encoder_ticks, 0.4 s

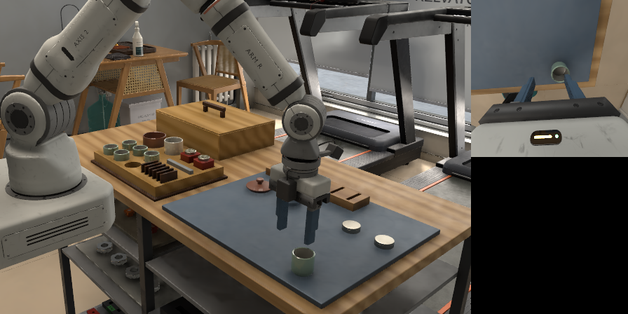R joints 58 37 102 1 41 -57, 344 -458 90, 0 1 -100, -3 -100 -1, 60. Torso joints 504. Base. Camera -321 -987 554, 64 68 -35, 73 -68 2
2712,2471,3213,2054,2514,1400,60,504,0,0,2048

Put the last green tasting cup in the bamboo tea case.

2728,2510,3167,2051,2518,1386,60,505,0,0,2048
